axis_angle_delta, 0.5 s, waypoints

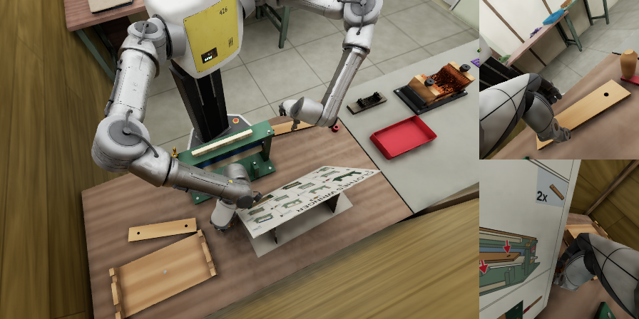R 604 -380 840, 0 0 -100, 30 -96 0, 2, tips 17 38 134, 17 67 135, 7 47 74, -11 44 65. L 455 108 882, 0 1 -100, 89 -45 0, 66, tips 12 -10 134, 25 -93 136, 7 -92 136, -11 -93 131. Base. Camera 775 -413 1687, -36 26 -90, 65 75 -5

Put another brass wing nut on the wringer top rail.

right position: -0.1 -0.1 3.6; gripper: 0.0; thumb: 0.2 1.9 -0.7; index: 0.4 -1.9 -0.7; middle: 0.0 0.1 -0.6; ring: 0.0 0.2 -0.5
left position: 0.0 0.0 0.0; gripper: 6.7; thumb: 0.0 0.1 0.0; index: 0.0 -0.1 0.0; middle: 0.0 0.1 0.0; ring: 0.0 0.0 0.0
base: 0.0 0.0 0.0
